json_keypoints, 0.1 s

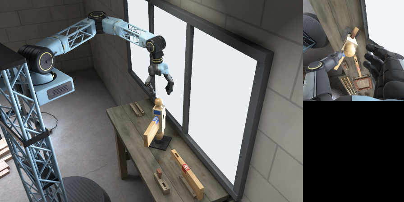R 583 -358 385, 3 -8 -100, 77 -63 7, 67, tips 0 -46 176, 30 44 178, 0 44 178, -30 44 178. Camera -469 -1340 1221, 60 60 -54, 70 -72 -2
{"arm": {"points": [579.2, -348.9, 504.1, 549.2, -330.4, 381.4, 616.5, -385.6, 387.6], "thumb": [0.0, -46.3, 175.6], "index": [30.3, 43.9, 177.8], "middle": [0.0, 44.3, 178.0], "ring": [-30.3, 44.3, 178.3]}}

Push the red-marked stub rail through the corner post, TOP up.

{"arm": {"points": [550.3, -408.0, 494.2, 520.2, -385.3, 372.1, 593.3, -433.9, 376.6], "thumb": [0.0, -46.8, 175.6], "index": [30.3, 44.2, 177.8], "middle": [0.0, 44.6, 178.0], "ring": [-30.3, 44.2, 178.4]}}
